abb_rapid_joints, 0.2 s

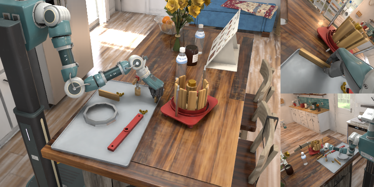R joints -20 17 60 106 5 -78 37, 179 -625 37, 1 1 -100, 6 -100 0, 0, tips 15 36 124, 16 58 125, 6 43 74, -10 40 65, -22 39 59. Torso joints 884. Base. Camera -1012 -1026 904, 77 32 -56, 37 -93 -2
MoveAbsJ [-20.0,16.7,60.1,106.4,5.3,-78.3,36.7], vmax, fine, tool0;
g_MoveTo 0.0;
Set_thumb [15.3,35.9,124.4];
Set_index [15.9,57.9,125.4];
Set_middle [6.2,43.2,73.6];
Set_ring [-9.9,40.4,65.5];
Set_little [-21.6,39.2,58.9];
Set_torso [884.5];
Set_base [0.0,0.0,0.0];

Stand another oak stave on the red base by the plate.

MoveAbsJ [-20.0,17.5,60.7,107.8,5.8,-80.4,36.5], vmax, fine, tool0;
Set_thumb [15.3,38.4,123.5];
Set_index [16.2,54.5,124.3];
Set_middle [6.2,43.0,72.4];
Set_ring [-9.9,40.4,63.3];
Set_little [-21.4,39.7,57.9];
